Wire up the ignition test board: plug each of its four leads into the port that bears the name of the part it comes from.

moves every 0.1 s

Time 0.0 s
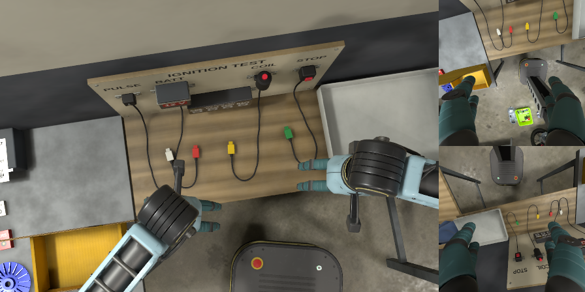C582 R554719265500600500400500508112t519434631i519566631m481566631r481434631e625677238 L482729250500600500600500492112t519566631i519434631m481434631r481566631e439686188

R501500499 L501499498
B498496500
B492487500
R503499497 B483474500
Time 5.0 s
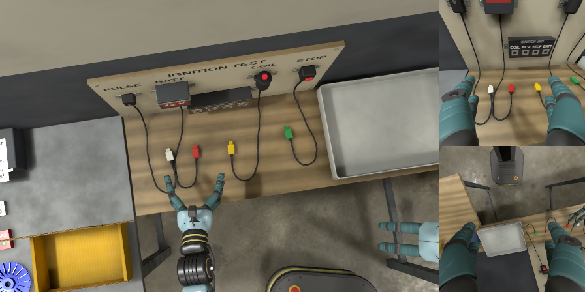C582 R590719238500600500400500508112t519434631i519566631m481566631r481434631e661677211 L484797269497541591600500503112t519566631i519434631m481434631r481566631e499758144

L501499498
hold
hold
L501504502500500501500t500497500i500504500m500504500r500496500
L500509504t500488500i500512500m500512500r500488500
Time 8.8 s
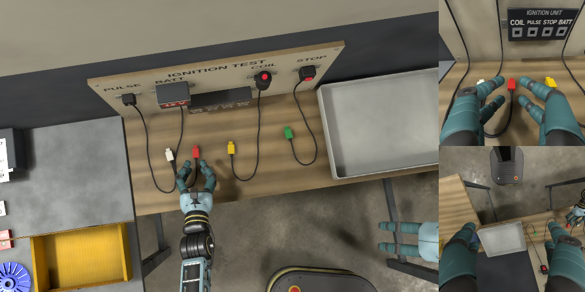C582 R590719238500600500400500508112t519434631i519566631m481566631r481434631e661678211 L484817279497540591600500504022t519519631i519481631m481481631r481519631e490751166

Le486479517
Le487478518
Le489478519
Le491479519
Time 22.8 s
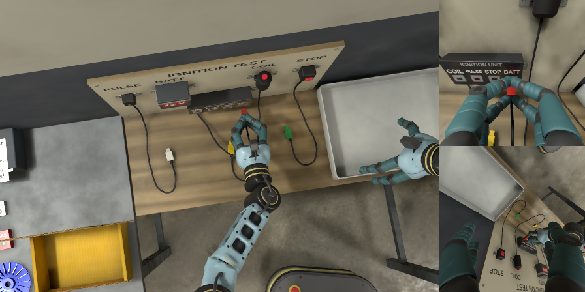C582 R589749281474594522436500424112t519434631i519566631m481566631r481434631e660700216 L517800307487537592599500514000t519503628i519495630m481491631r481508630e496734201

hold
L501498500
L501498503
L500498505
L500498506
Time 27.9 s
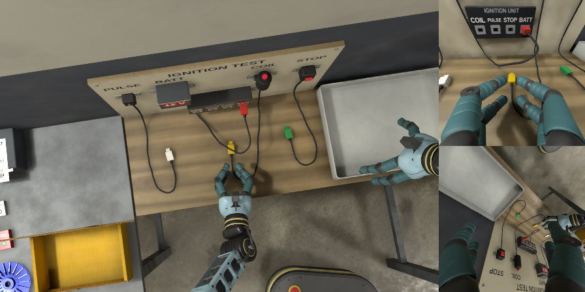C582 R589749281474594522436500424112t519434631i519566631m481566631r481434631e660700216 L508818277496541591600500504015t519515631i519484631m481485631r481515631e486735187

L501501504
L500504510
L500508518
L500511523e518512518
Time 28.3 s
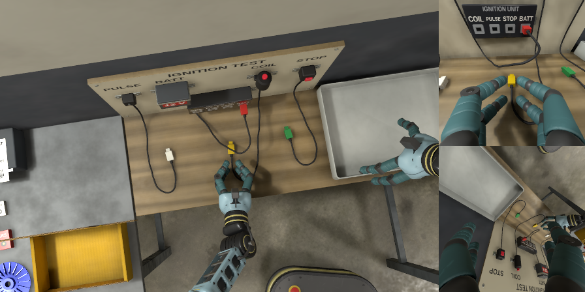C582 R589749281474594522436500424112t519434631i519566631m481566631r481434631e660700216 L508819279496541591600500504015t519515631i519484631m481485631r481515631e488736188

L500510524
L500508521
L500504515
L500502509500499500500
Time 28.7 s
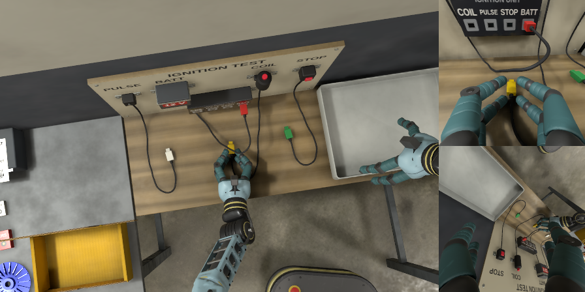C582 R589749281474594522436500424112t519434631i519566631m481566631r481434631e660700216 L508823288496541591600500504015t519515631i519484631m481485631r481515631e493740193

hold
hold
hold
Lt500496500i500506500m500505500r500495500
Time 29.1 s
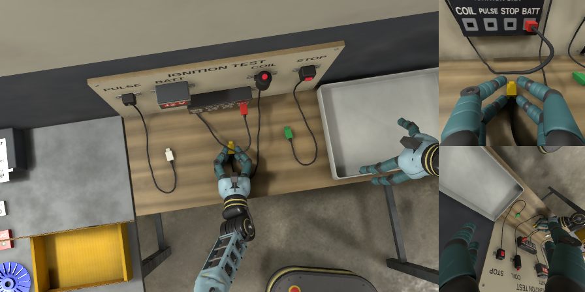C582 R589749281474594522436500424112t519434631i519566631m481566631r481434631e660700216 L508823289495541591600500505015t519515631i519485631m481485631r481515631e494740194

hold
Lt500496500i500506500m500505500r500495500
Lt500496500i500506500m500505500r500495500
Lt500496501i500506500m500501500r500499500
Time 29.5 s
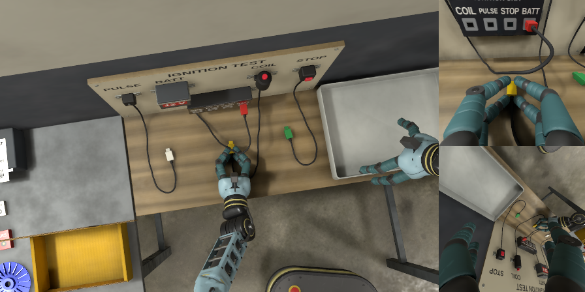C582 R589749281474594522436500424112t519434631i519566631m481566631r481434631e660700216 L508823289495541591600500505002t519510631i519492631m481489632r481511632e494740194

Lt500496501
L501499500t500495500m500500499r500500499
L501498501495500500500t500495497i500509496m500510496r500490496
L501496502491500500500t500482489i500529481m500531482r500469482
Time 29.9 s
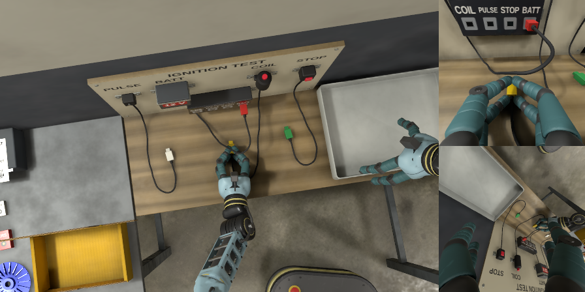C582 R589749281474594522436500424112t519434631i519566631m481566631r481434631e660700216 L508823289495542591600500505000t519507631i519494632m481490631r481511631e494740194

Lt500487491i500523485m500525487r500475487
Lt500483490i500527482m500528483r500472483
L501498499498500500500t500470477i500543458m500545459r500455459
Lt500462465i500547437m500550438r500450438
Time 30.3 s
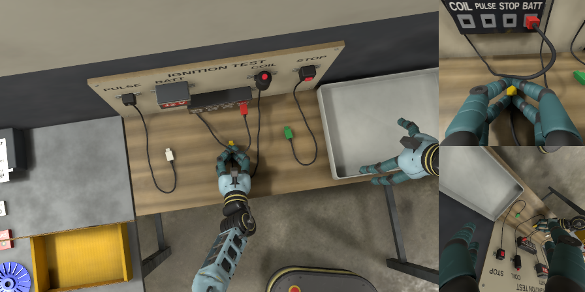C582 R589749281474594522436500424112t519434631i519566631m481566631r481434631e660700216 L508822290495548587600500505000t519505629i519496630m481491631r481508631e493737195

Lt500463466
Lt500464467
Lt500465468
L501497495
L502494488
L503486477501499500500
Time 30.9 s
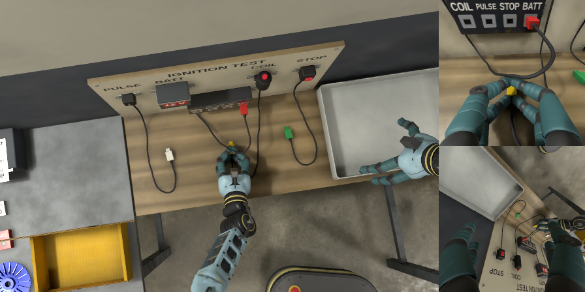C582 R589749281474594522436500424112t519434631i519566631m481566631r481434631e660700216 L508822289495549587600500505000t519504628i519496631m481491631r481508631e492737194

L503476464
L499463461501498500500
L491450468501497500500
L481444485502497500500
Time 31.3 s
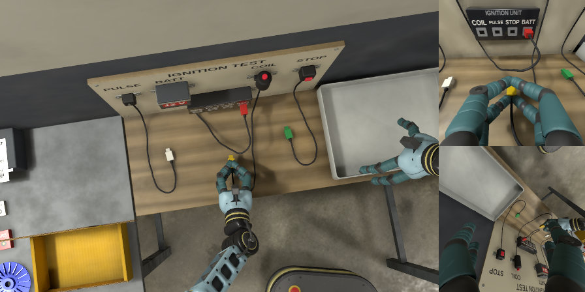C582 R589749281474594522436500424112t519434631i519566631m481566631r481434631e660700216 L507812277493548587600500508000t519504628i519496631m481491631r481508631e483728186

L471445504502497500500
L464458523502497500500
L462476539
L464493547501497500500
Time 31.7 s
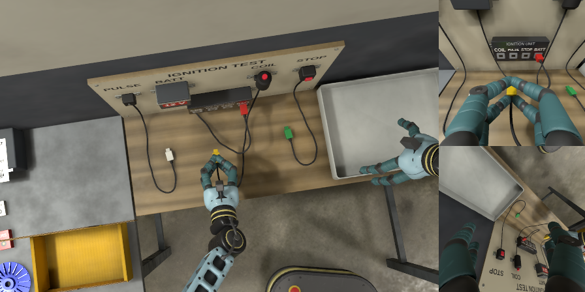C582 R589749281474594522436500424112t519434631i519566631m481566631r481434631e660700216 L496797282490546588599500511000t519504628i519496631m481491631r481508631e478721182

L471502548501497500500
L480505541
L489505530
L495503518501499500500
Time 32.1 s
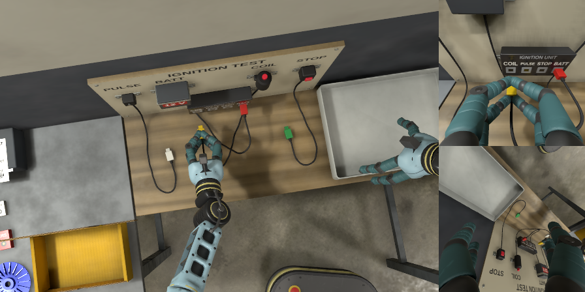C582 R589749281474594522436500424112t519434631i519566631m481566631r481434631e660700216 L488799297488546588599500513000t519504628i519496631m481491631r481508631e483725190

hold
hold
hold
hold
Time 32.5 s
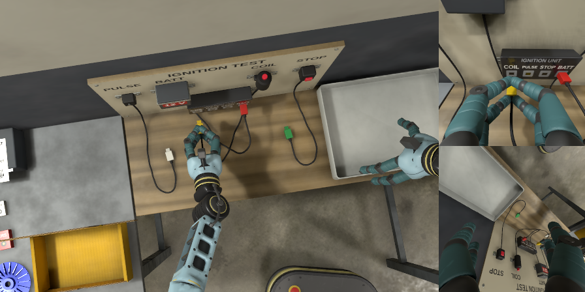C582 R589749281474594522436500424112t519434631i519566631m481566631r481434631e660700216 L488799300488545588599499514000t519504628i519496631m481491631r481508631e485726191

L500500504501499501500
L499500508502499501500
L499500512
L500499512
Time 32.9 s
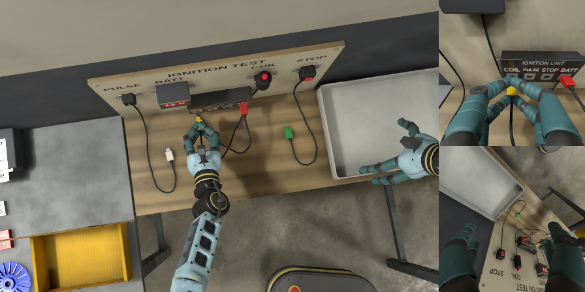C582 R589749281474594522436500424112t519434631i519566631m481566631r481434631e660700216 L487800303487544589599500514000t519504628i519496631m481491631r481508631e486728193

L499499511
L500498509
L499499508
L500499508
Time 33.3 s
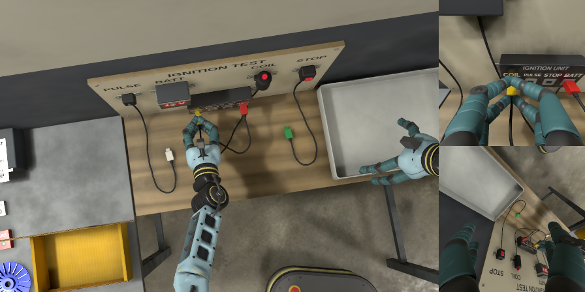C582 R589749281474594522436500424112t519434631i519566631m481566631r481434631e660700216 L487800306487544589599500514000t519504628i519496631m481491631r481508631e489729195

L500499508
L499499509
L499500510r500450439
L499500511
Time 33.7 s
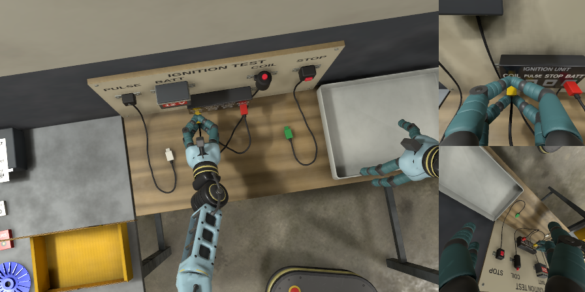C582 R589749280474594522436500424112t519434631i519566631m481566631r481434631e660700216 L487800307487545589599500514000t519504628i519496631m481491631r481508630e490730197

L499500511
L499500512
L498500513
L499500513
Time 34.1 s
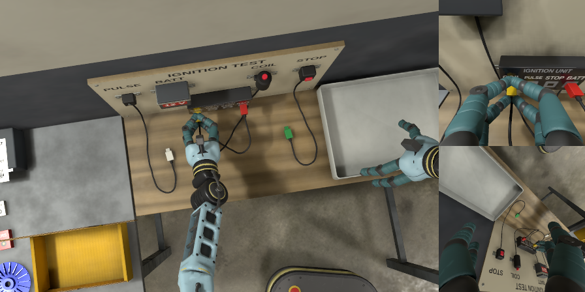C582 R589749280474594522436500424112t519434631i519566631m481566631r481434631e659700216 L486800308487545588599500514000t519504628i519496631m481491630r481508630e491731198

L499500512
L499500511
L499500508
L500499504
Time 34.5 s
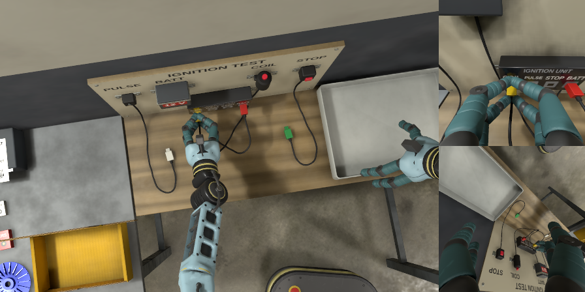C582 R589749280474594522436500424112t519434631i519566631m481566631r481434631e659700216 L486800308487545588599500514000t519504628i519496631m481491630r481508630e492731198

L500499503
L501499503
hold
hold
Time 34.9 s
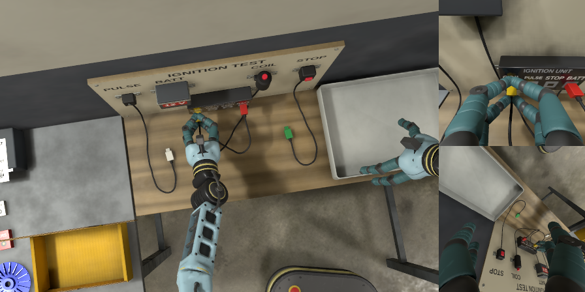C582 R589749281474594522435500424112t519434631i519566631m481566631r481434631e659700217 L486800308487545589599500514000t519504628i519496631m481491631r481508630e491730198

hold
hold
L501499501t500468473i500546445m500548446r500452447
L501499498t500484489i500530475m500533475r500467475
L501499497500500500500t500506501i500498497m500503497r500498497
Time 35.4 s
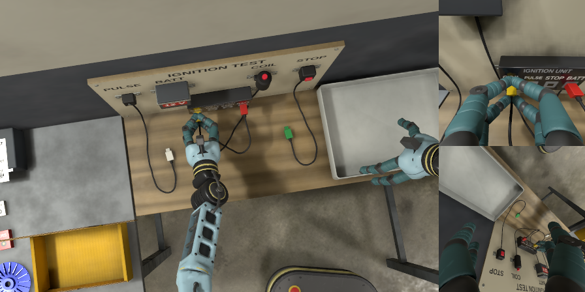C582 R589749281474594522436500424112t519434631i519566631m481566631r481434631e659700217 L486800308487544589599500515000t519506628i519496630m481491631r481508630e490730197

Lt500515503i500485501m500489501r500511501
L501499496m500488501r500513501
L501497495m500487501r500513501
L501491492m500495500r500505500
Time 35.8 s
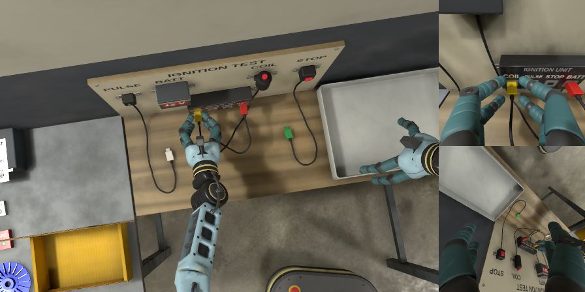C582 R589749281474594522436500424112t519434631i519566631m481566631r481434631e660700216 L486800307487545589599500515019t519519631i519483631m481481631r481519631e489729196

L501487487i500497500m500499500
L496486473500499501500m500502500r500498500
L491489458
L485493445501498500500
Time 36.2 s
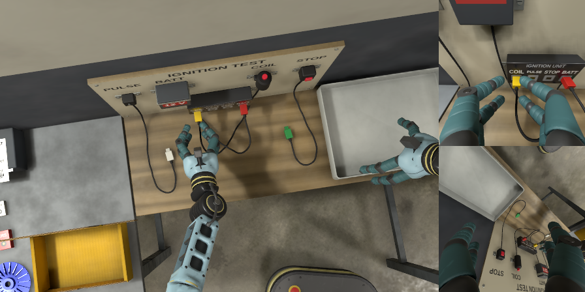C582 R589749281474594522436500424112t519434631i519566631m481566631r481434631e660700216 L485797300486544588599501516023t519519631i519481631m481480631r481520631e484725191

L481497438502497500500
L477503437503495500500
L474511442503495501500
L472526460502495501500
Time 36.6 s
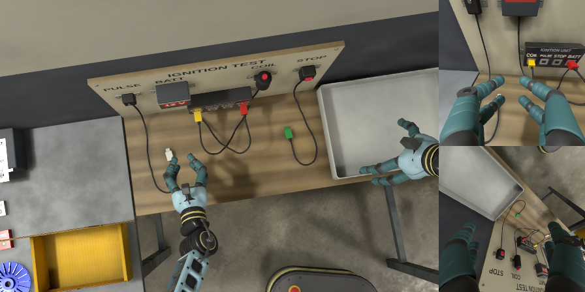C582 R589749281474594522436500424112t519434631i519566631m481566631r481434631e660700216 L476798278481542589598500521023t519519631i519481631m481481631r481519631e477720178

L472539480502495500500
L477546497e515530520
L484545504501497500500e520533525
L491535506e519528521
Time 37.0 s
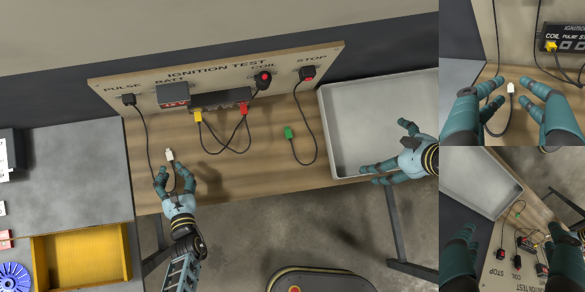C582 R589749281474594522436500424112t519434631i519566631m481566631r481434631e660700216 L469811276478541589597500524023t519519631i519480631m481481631r481519631e480727181

L496523504
L499512501
hold
hold
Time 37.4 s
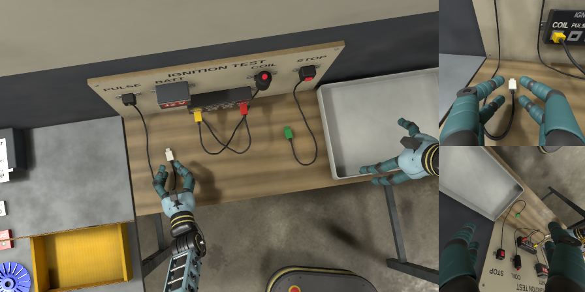C582 R589749281474594522436500424112t519434631i519566631m481566631r481434631e660700216 L467817278477540589597500525023t519519631i519480631m481481631r481519631e484732185

hold
hold
hold
L500502505500499500500
L499506511
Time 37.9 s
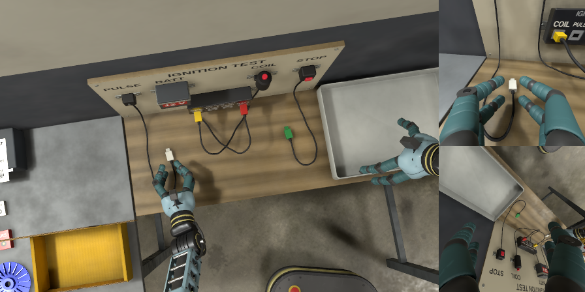C582 R589749281474594522436500424112t519434631i519566631m481566631r481434631e660700216 L467818279477540588597500526023t519519631i519480631m481481631r481519631e484732185

L499510517500498500500
L499512518500498500500
L499511514
L499508508
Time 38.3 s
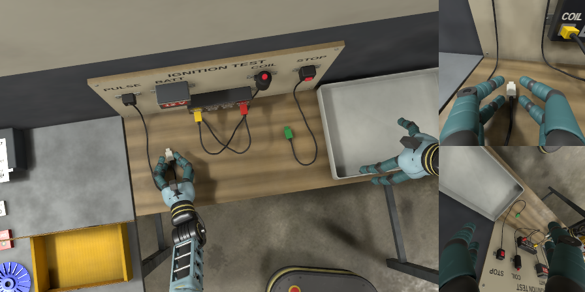C582 R589749281474594522436500424112t519434631i519566631m481566631r481434631e660700216 L467822284475541588596500527023t519519631i519480631m481481631r481519631e490738190

L500504503
hold
hold
Lt500495500i500505500m500505500r500495500
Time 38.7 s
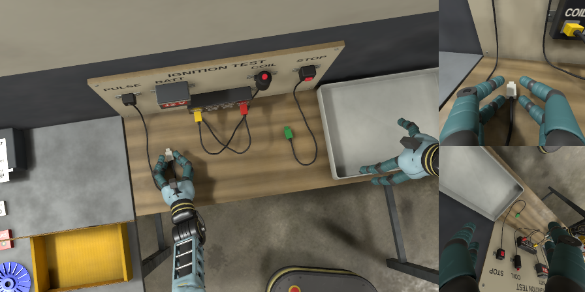C582 R589749281474594522436500424112t519434631i519566631m481566631r481434631e660700216 L466823285475541588596500528023t519519631i519481631m481481631r481519631e492740191

hold
Lt500495500i500505500m500505500r500495500
Lt500495500i500505500m500505500r500495500
Lt500495500i500505500m500505500r500495500
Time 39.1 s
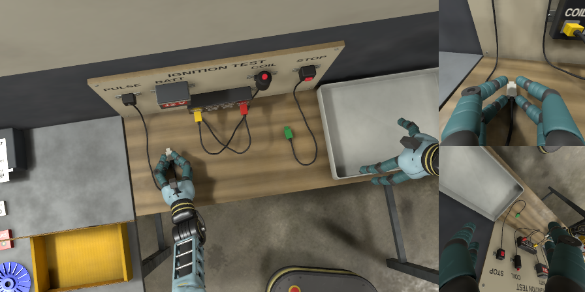C582 R589749281474594522436500424112t519434631i519566631m481566631r481434631e660700216 L466823285475541588596500528010t519513631i519487631m481486631r481513631e492740191

Lt500495500i500505500m500505500r500495500
Lt500495500i500505500m500506500r500495500
Lt500495500i500505500m500506500r500495500
L501499499499499500500t500495500i500505500m500501500r500500499
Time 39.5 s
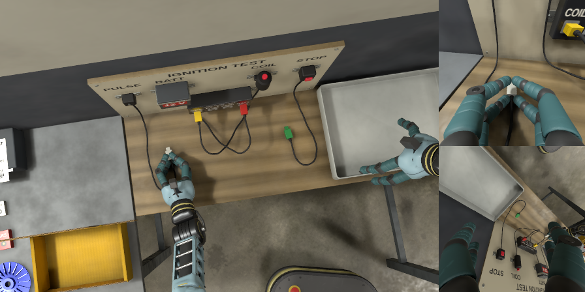C582 R589749281474594522436500424112t519434631i519566631m481566631r481434631e660700216 L466823285475541588596500528000t519507631i519492631m481489632r481510632e491740191

L500498500495499499500t500496498i500507497m500510496r500491496
L500497501491500498500t500483489i500527482m500530481r500471482
L500497501492500498500t500487492i500521487m500524486r500476487
Lt500483491i500525484m500529483r500472484
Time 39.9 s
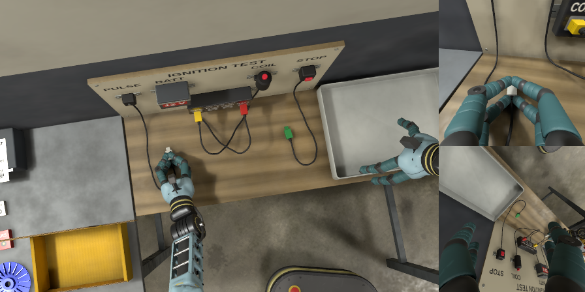C582 R589749281474594522436500424112t519434631i519566631m481566631r481434631e660700216 L466823286475547585596501528000t519505630i519495630m481491631r481509631e490737191

Lt500470478i500542461m500545459r500455460
Lt500462464i500547439m500551436r500450438
Lt500463465
Lt500464466m500550437
L502495496
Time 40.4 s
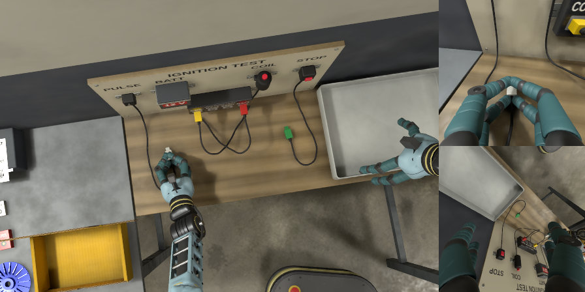C582 R589749281474594522436500424112t519434631i519566631m481566631r481434631e660700216 L466823286475548584596501528000t519503628i519495630m481492631r481508631e490737191

L503490492500501500500t500465467
L504481484500502500500
L507470475501503500500
L513459470501503500500
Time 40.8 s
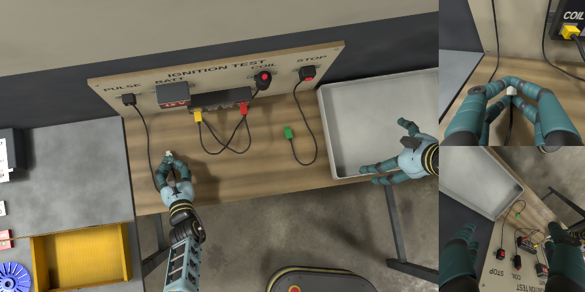C582 R589749281474594522436500424112t519434631i519566631m481566631r481434631e660700216 L467818282476548584596501527000t519503628i519495630m481492631r481508631e484731187

L521452471501504500500
L532451481501504499500
L542454496501505500500
L549463513502505500500
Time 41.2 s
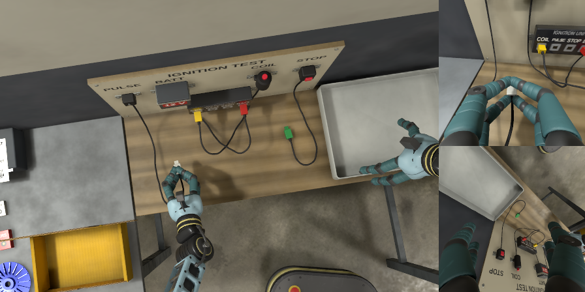C582 R589749281474594522436500424112t519434631i519566631m481566631r481434631e660700216 L473805274479548585597500524000t519503628i519495630m481492631r481508631e476719178

L551474527502505500500
L549485538502504500500
L543495545501504500500
L534501546501504500500
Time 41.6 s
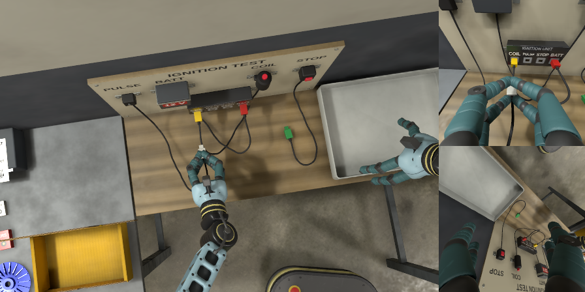C582 R589749281474594522436500424112t519434631i519566631m481566631r481434631e660700216 L491797285484546587598500518000t519503628i519495630m481492631r481508631e479721183

L524505544501504500500
L515505536
L508504527501502500500
L503503516
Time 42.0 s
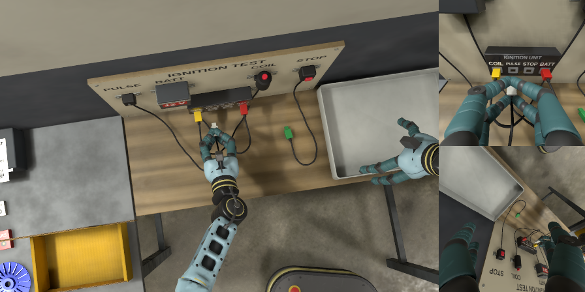C582 R589749281474594522436500424112t519434631i519566631m481566631r481434631e660700216 L498799299487546588599500515000t519503628i519495630m481492631r481508631e485726193

L501501507
L500500502500500500500
L501499499
hold
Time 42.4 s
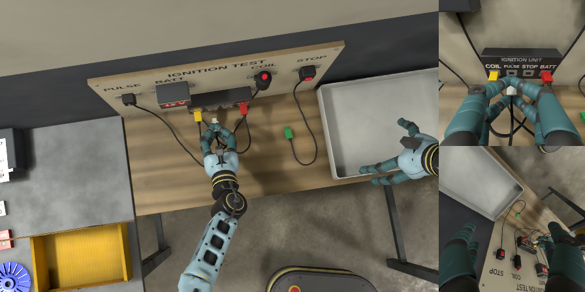C582 R589749281474594522436500424112t519434631i519566631m481566631r481434631e660700216 L498800301487546588599500514000t519503628i519495630m481492631r481508631e487727194

hold
L500499504
L499499509
L499499512
L498499512
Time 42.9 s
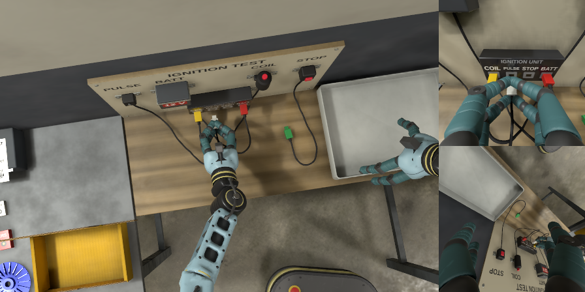C582 R589749281474594522436500424112t519434631i519566631m481566631r481434631e660700216 L497800303487546588599500514000t519503628i519495630m481492631r481508631e488728196

L499499511
L499498509
L499498508
L500499508
